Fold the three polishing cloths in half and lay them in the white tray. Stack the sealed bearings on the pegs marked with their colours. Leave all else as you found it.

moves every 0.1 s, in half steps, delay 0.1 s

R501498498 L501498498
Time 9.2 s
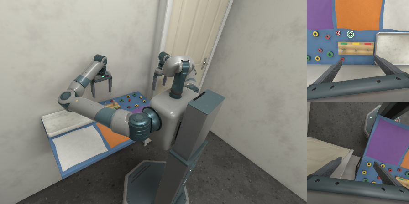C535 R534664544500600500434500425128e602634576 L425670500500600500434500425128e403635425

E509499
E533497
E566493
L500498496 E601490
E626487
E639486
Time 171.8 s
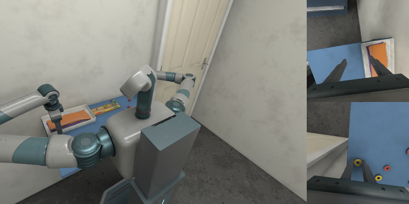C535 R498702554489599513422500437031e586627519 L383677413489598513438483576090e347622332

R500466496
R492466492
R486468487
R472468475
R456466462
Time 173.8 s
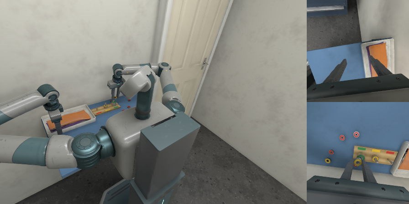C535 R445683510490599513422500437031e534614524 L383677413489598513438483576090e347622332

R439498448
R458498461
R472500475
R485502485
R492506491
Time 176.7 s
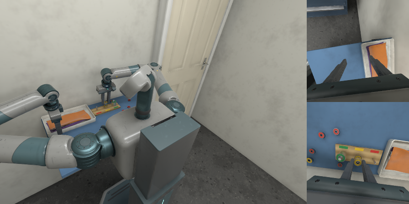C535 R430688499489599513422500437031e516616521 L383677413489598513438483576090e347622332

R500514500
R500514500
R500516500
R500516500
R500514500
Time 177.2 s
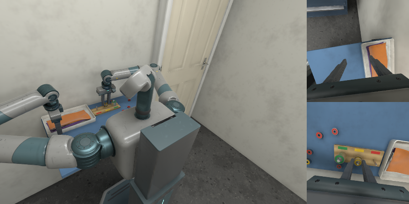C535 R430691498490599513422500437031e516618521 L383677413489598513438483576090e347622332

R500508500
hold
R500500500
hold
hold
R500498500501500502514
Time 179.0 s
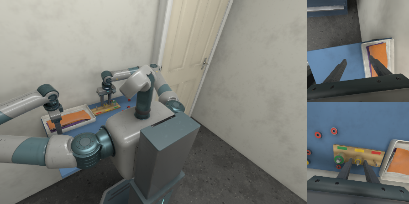C535 R430691499489598513422500437044e516618521 L383677413489599513438483576090e347622332

R502468499
R502468499
R505468502
R507468506500500500505
R513476516
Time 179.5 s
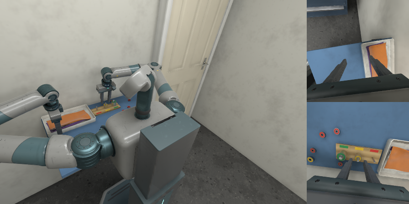C535 R430685499489598513422500437044e517615521 L383677413489599513438483576090e347622332

R522486526
R535494542
R546498557
R556500570
R561500576500500500505e571504513
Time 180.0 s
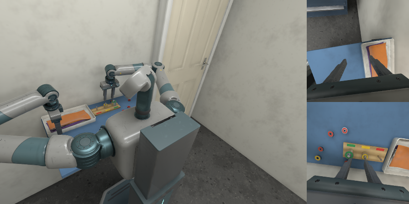C535 R436683507489598513422500437049e523614523 L383677413489599513438483576090e347622332

R562500580
R562500580502500499497
R559502577
R557506574
R557510574
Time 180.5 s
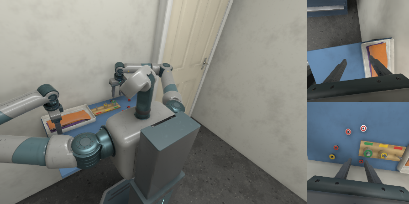C535 R448683523489598514422500437051e539615525 L383677413489598513438483576090e347622332

R560516575
R561520576
R560524575
R555526572
R550528566e540514498
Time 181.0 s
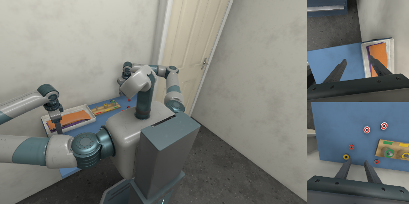C535 R461687539489598513422500437051e552619526 L383677413489598513438483576090e347622332

R542530554
R535528542
R522524527
R513524516
R507522506
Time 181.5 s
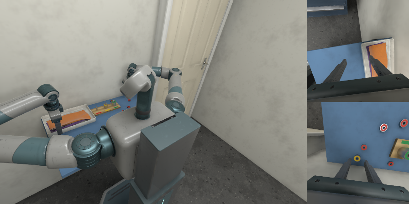C535 R468694550489598514422500437051e559622525 L383677413489598513438483576090e347622332

R503520501500500500500
R503518501
R502514499
R502512499
R501512497
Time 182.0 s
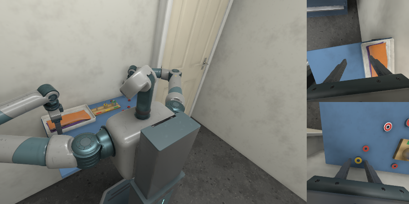C535 R469698550489599513422500437051e560625525 L383677413489598513438483576090e347622332

R502512499
R500512500
R500512500
R499512498
R501508497
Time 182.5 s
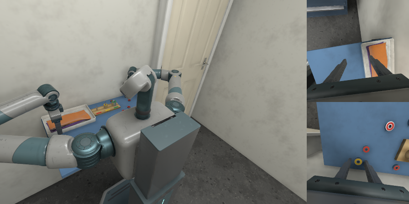C535 R469701550489598513422500437051e559626525 L383677413489598513438483576090e347622332

hold
hold
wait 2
R502498499500500500474
hold
hold
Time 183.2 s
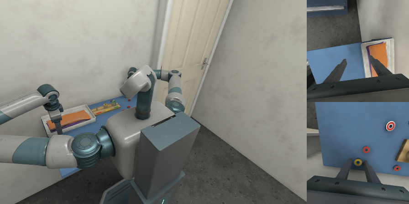C535 R468702550489598513422500437033e559627525 L383677413489598513438483576090e347622332

hold
hold
R502498499500500500493
R502498499500500500504
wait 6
R499498498
hold
hold
R501490497
R501480497
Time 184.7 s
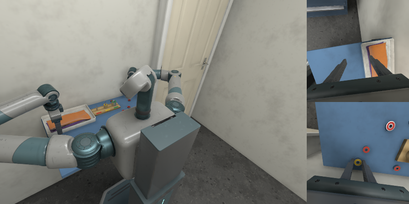C535 R468702550489599513422500437031e559627525 L383677413489598513438483576090e347622332

R501472497
R500468496
R496464491
R489460483
R474456465
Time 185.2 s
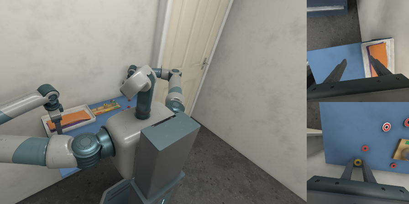C535 R468696550489598513422500437031e559625525 L383677413489599513438483576090e347622332

R461452445
R447450425e451470501
R437450414e437466500
R432458407
R432466405
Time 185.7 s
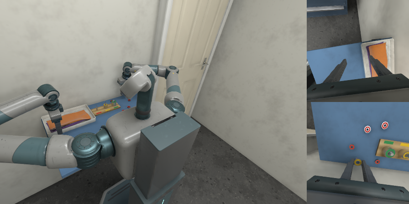C535 R458686537489598514422500437031e552619526 L383677413489598513438483576090e347622332

R436476410
R439486413
R441494416
R439496413
R440498415e416490486
